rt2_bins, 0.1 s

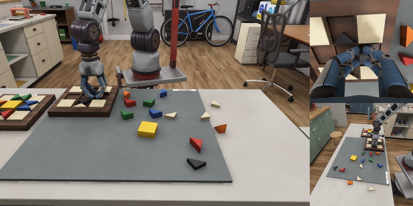R 614 -285 49, -1 0 -100, 29 96 0, 5, tips 18 -11 146, 18 10 146, -18 11 146, -18 -11 146. Camera 1404 -242 443, -83 22 -50, 26 97 0

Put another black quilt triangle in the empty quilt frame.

0 128 128 128 128 128 128 255 128 123 130 128 134 131 128 134 131 128 122 131
